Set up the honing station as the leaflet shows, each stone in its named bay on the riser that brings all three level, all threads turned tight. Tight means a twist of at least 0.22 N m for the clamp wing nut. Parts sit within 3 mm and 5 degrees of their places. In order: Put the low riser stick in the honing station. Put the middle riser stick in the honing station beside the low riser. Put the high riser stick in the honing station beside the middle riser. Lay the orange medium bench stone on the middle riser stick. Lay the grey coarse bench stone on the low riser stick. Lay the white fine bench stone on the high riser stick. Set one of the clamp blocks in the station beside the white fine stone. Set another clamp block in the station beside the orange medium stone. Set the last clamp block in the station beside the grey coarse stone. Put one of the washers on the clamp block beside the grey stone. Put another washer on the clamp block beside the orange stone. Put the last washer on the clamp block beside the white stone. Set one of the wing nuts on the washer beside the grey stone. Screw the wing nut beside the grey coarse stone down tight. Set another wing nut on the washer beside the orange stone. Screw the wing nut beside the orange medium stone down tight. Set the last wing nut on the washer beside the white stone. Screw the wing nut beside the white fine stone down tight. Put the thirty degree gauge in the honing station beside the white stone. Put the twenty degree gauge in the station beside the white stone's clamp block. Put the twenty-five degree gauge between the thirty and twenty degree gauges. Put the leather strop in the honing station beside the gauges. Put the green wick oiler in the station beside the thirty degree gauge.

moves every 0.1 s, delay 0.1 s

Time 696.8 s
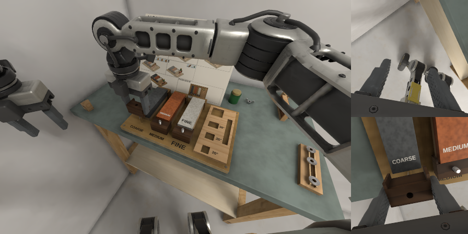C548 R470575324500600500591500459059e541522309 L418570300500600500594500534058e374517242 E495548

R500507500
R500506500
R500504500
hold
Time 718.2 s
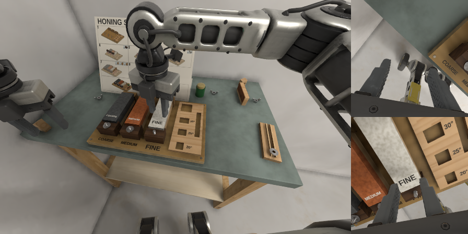C548 R489570315499600500591501459032e561519310 L418570300500600500594500534058e373517242 E495548

hold
R500500500
hold
hold
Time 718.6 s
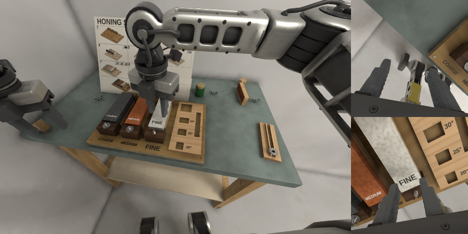C548 R488570315500600500591500459032e560519310 L418570300500600500594500534058e374518242 E495548

hold
R509501498
R521501495500499500500
R536502491
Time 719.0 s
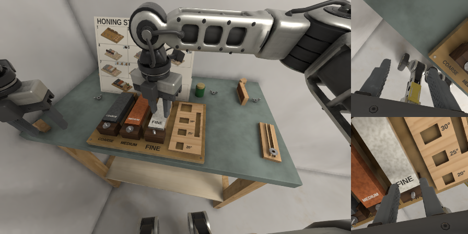C548 R491570315500600500591500459032e562519310 L418570300500600500594500534058e374518242 E495548

R548502488500499500500
R554502486500498500500
R557503486
R558503486499498499500
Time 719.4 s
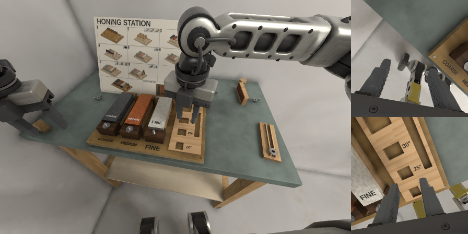C548 R512571309499600501592501462032e582521306 L418570300500600500594500534058e373518242 E495548

R558503485499498499500
R559503485499498499500
R559503486500498499500e551502453
R558503486500498499500
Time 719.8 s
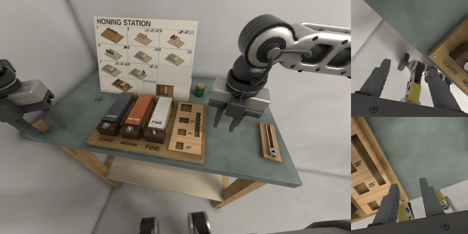C548 R538573303499600500593501464032e606524291 L418570300500600500594500534058e374518242 E495548

R558503486499498500503
R557504486499498500500
R554506487
R545512489500499499500
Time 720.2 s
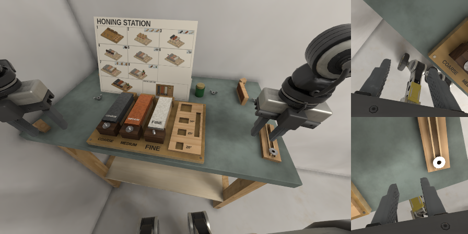C548 R563574297499600500594501467035e625526265 L418570300500600500594500534058e373518242 E495548

R533517492500499499500
R518518496
R506515499
R501508500
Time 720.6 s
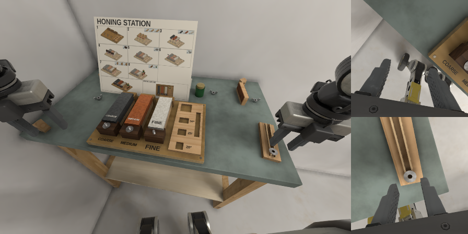C548 R575581294499600500595501468035e630528247 L418570300500600500594500534058e373518242 E495548

hold
hold
R500508500500500499500
R499515500
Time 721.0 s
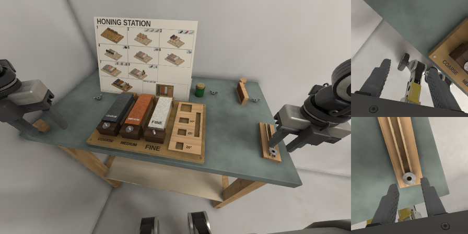C548 R576583294500600500595500468035e630529247 L418570300500600501594500534058e374518242 E495548

R499518500
R500516500
R501510500
hold
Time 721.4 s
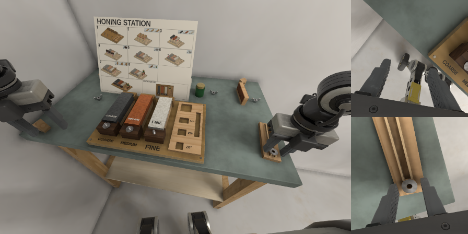C548 R575590294501600500595499468035e630529247 L418570300500600500594500534058e374518242 E495548

R500500500
R500500500500500500465
hold
hold
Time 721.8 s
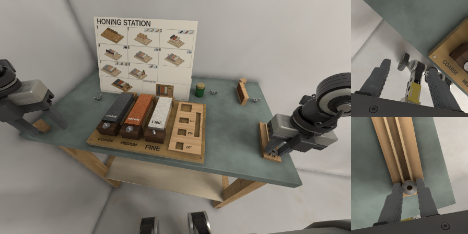C548 R575590294501600500595499468023e630529247 L418570300500600500594500534058e374518242 E495548

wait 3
R499488500
R498475500
R492468501
R482467502500499500500
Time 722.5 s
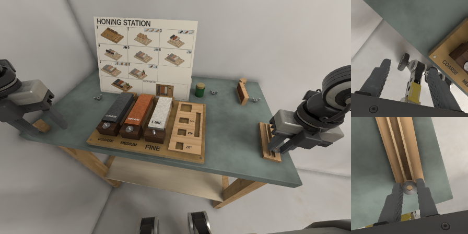C548 R575585294501600500595500468022e630529247 L418570300500600500594500534058e374518242 E495548

R466476505500498500500
R452488507500497500500e481492557
R444496507500497500500e472489564
R442499507500498501500e463491563
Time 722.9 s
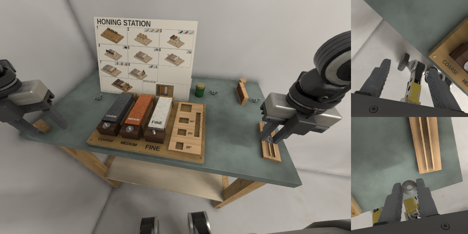C548 R561575296501600500596499471022e625527265 L418570300500600500594500534058e373518242 E495548

R442500507500498501500
R442500508500497501500
R442501507500497501500
R441501507500497501500
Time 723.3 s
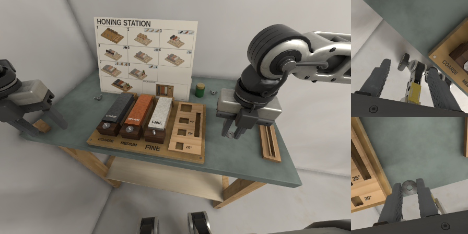C548 R536574299501600500597499474022e607524291 L418570300500600501594500534058e373518242 E495548

R441500507500497501500e442496533
R442500508500497501500e443494525
R443500508500497501500
R445500507500497501500
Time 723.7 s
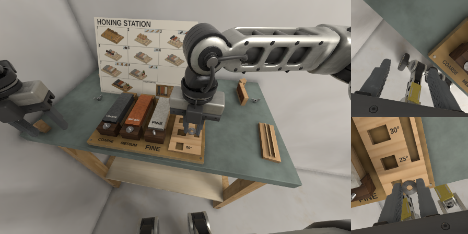C548 R510574302501600500598499478022e581522306 L418570300500600500594500534058e374518242 E495548

R452502506
R461505505501498500500
R475507504
R487508503500499501500
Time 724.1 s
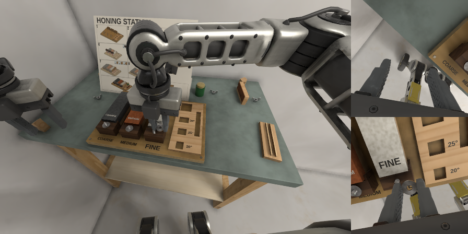C548 R488574304501600500598499482022e560521310 L418569300500600501594500534058e374517242 E495548

R495505502
hold
hold
R500500500
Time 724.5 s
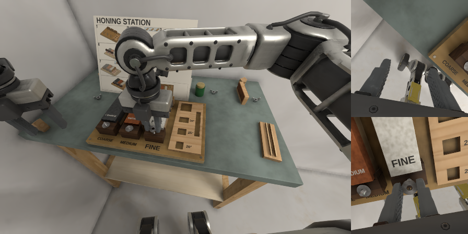C548 R485577305500600500598500482022e557523310 L418569300500600501594500534058e374517242 E495548

hold
R500501501501500500500
R500503501
R500505501
R500506500
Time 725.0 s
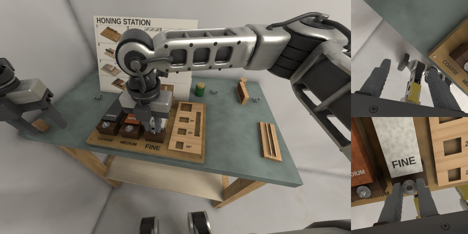C548 R485578306500600501598500482022e557523311 L418569300500600500594500534058e374517242 E495548

R500508500
R500509499
R500506500
hold
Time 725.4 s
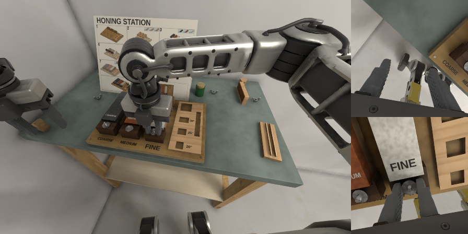C548 R485581305500600501598500482022e557525311 L418569300500600500594500534058e374517242 E495548

hold
hold
R500500500500500500510 L500502507500494500500
R500498500 L500504515500486500494
R500492500 L499507526500476500500
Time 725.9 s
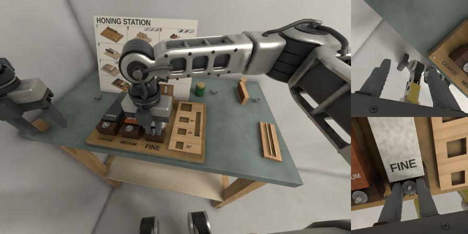C548 R485581306500600501598500482032e557525311 L418569301500600501593500537058e374517243 E495548

R503484501 L499509536500468500490e510489528
R518480505 L499510541500463500500e513489532
R536481509 L499511543500461500495e516492534
R549485512 L499512544500460500500e518495534
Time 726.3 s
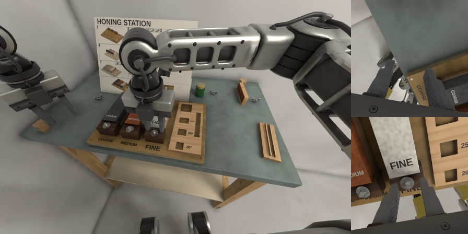C548 R488576306500600501598500483032e560522310 L417574315500600500567500574046e378514255 E495548

R555488514 L499511544501460500495
R557490514 L498511544501460500500
R557491514 L499511544500460500495
R557491514 L499511544500460500500
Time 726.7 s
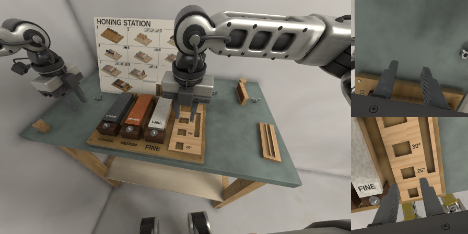C548 R511570312499600501598501482032e583521305 L416579334500600500512500599036e387513270 E495548

R555491514 L499510542501462500496
R549493512499500499500 L499509537501467501500
R540494510 L499507530501473501500
R528496508 L499505521501481500500
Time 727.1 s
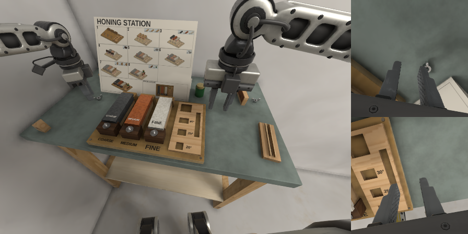C548 R535566318500600500598501483032e602522294 L416584352500600499457501590027e399517284 E495548

R517497505 L499503513501488500500
R508499502 L499502506
L500500502500499500500
hold
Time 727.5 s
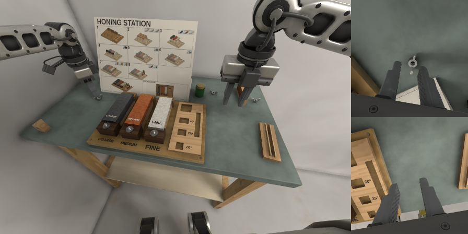C548 R544565320500600500598500483032e608522290 L416586359500600500440500580027e405519288 E495548

hold
L499506503501495500500
L498513505501491500500
L498518503500494500500
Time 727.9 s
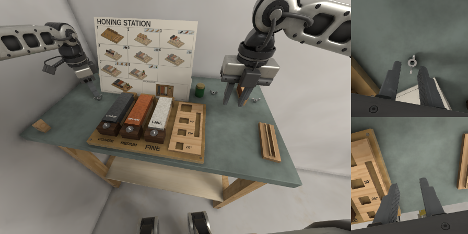C548 R544565320500600500598500482032e608522290 L416586359500600500437500578027e405520289 E495548

L499519501
L500512500
L500504500
hold
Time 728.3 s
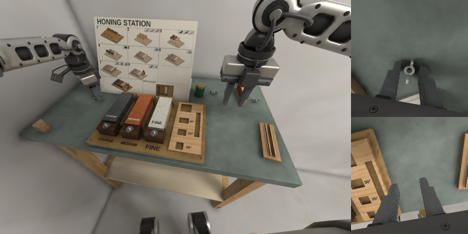C548 R544565320500600500598500482032e608522290 L415593360500600500433500574027e407524290 E495548

L500500500500500500473
hold
hold
hold
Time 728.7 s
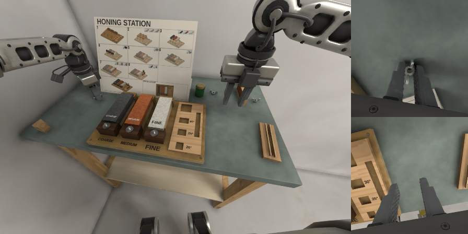C548 R544565320500600500598500482032e608522290 L415593360500600500433500574015e406524290 E495548

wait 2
L500488500
L500475500e500484498
L500464499
L503461496500502500500
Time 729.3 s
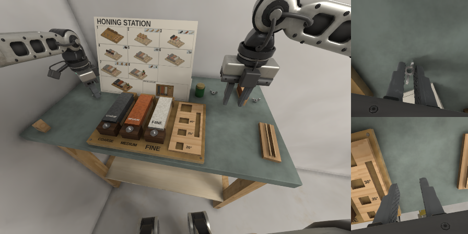C548 R544565320500600500598500482032e608522290 L415588360500600500433500574015e406520289 E495548

L511468483500510500500
L520479468500517500500
L525489458500522500500
L528496455499524500500
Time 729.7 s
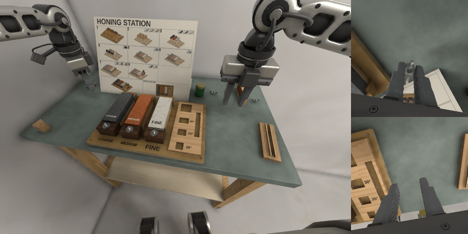C548 R544565320500600500598500482032e608522290 L420574353500600501444499583015e400511283 E495548

L530499454499525500500
L530500453499526500500e486493482
L530501453499526499500
L529501455499524499500
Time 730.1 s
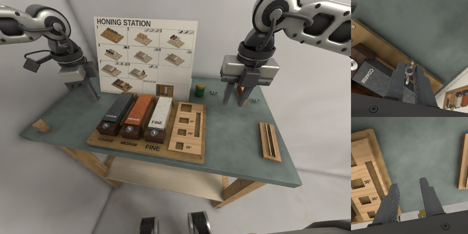C548 R544565320500600500598500482032e608522290 L433573333499600501479499598015e392508274 E495548

L524502461499521500500
L519503469499517500500
L514505479499512499500
L508505488499507499500
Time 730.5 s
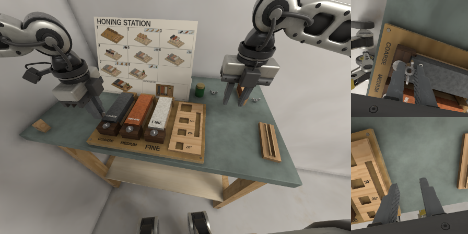C548 R544565320500600500598500482032e608522290 L443574316500600500511500599015e389507270 E495548

L504503495500503500500
hold
hold
hold
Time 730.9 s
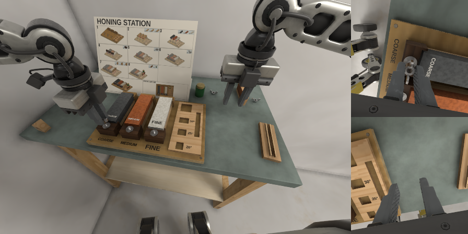C548 R544565320500600500598500482032e608522290 L445575312500600500517500598015e388508270 E495548

L499503500
L500505500500500499500
L500506500
L500506500
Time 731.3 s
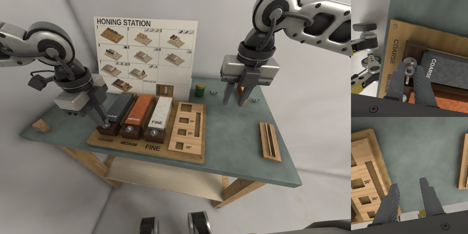C548 R544565320500600500598500482032e608522290 L445576312501600500517500598015e388508269 E495548

L500506500
L500506500500504500500
L500504500500523500500e501500501
L500503500500543500500e500502501
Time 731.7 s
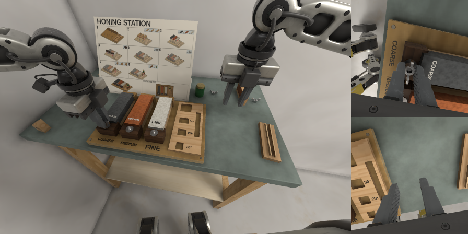C548 R544565320500600500598500482032e608522290 L445578313501600500524499597015e388509270 E495548

L500503500500552500500
L499503499500550500500
R500500500 L499503499500532500500e500501500
hold
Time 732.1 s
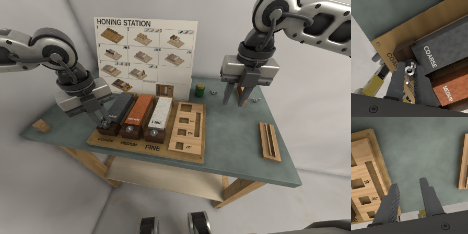C548 R544565320500600500598500482032e608522290 L445578313501600500581499558015e388511270 E495548

hold
hold
L500503499500501500523
hold
L499502500
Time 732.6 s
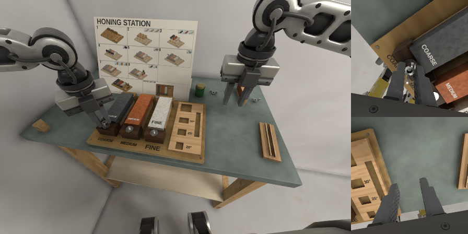C548 R544565320500600500598500482032e608522290 L445579312501600500584499554026e388510270 E495548

hold
L499497500
L498493499500500501500
L499493492500497501500
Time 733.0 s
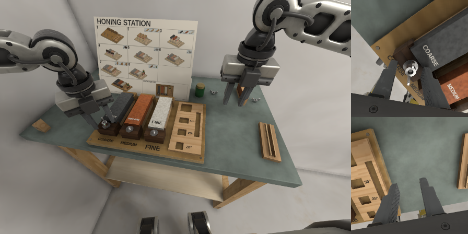C548 R544565320500600500598500482032e608522290 L445579312501600500584499554038e388510270 E495548

L502497481500493500500
L499500478500490500500
L491500482500489500500
L484500492499489500500
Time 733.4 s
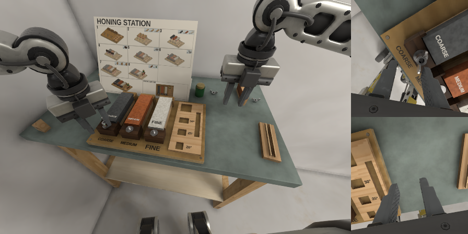C548 R544565320500600500598500482032e608522290 L445577306500600500579500562038e385510266 E495548

L479501502499489501500
L482501513500489501500
L489500520500488500500
L501500520500489500500
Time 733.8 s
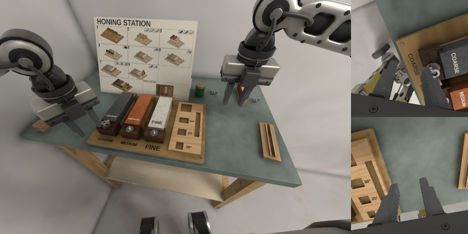C548 R544565320500600500598500482032e608522290 L438577306500600500567500574038e382512262 E495548

L513500514500489500500
L521500506501489500500e513491516
L526500495501489500500
L523500485500489500500
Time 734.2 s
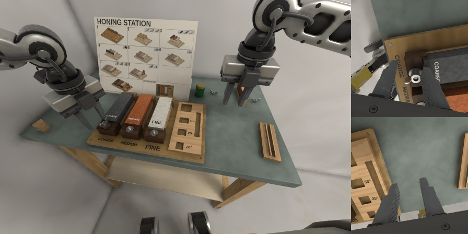C548 R544565320500600500598500482032e608522290 L442577312500600500554500584038e386510267 E495548

L515500479500489500500
L502500480500489500500
L489501484500490499500
L481501492499490500500
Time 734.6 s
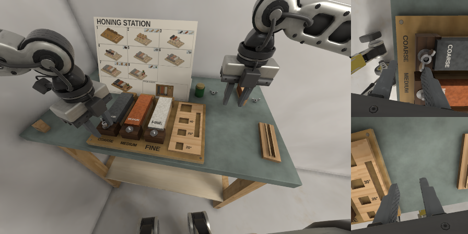C548 R544565320500600500598500482032e608522290 L448577305500600500538500592038e387508268 E495548

L477501503499489500500
L481501512500488500500
L490500518500489500500
L504500518500489501500
